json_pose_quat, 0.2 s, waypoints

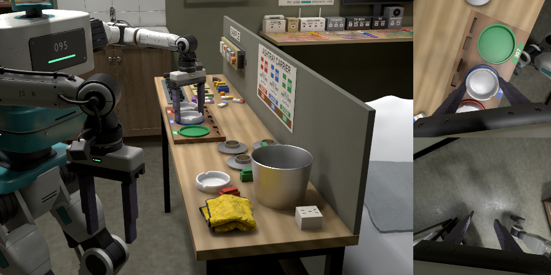R 549 -347 128, 0 0 -100, -100 -9 0, 70. L 242 520 42, 3 -1 -100, -43 -90 0, 95. Base. Camera 1042 -943 606, -42 83 -36, 90 45 0
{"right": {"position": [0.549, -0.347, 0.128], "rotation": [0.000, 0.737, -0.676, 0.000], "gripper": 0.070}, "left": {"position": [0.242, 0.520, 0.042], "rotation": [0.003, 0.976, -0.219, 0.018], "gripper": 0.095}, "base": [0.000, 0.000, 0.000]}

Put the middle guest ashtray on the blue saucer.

{"right": {"rotation": [0.000, 0.738, -0.675, 0.000]}, "left": {"position": [0.243, 0.520, 0.041], "rotation": [-0.001, 0.976, -0.219, 0.002], "gripper": 0.085}}
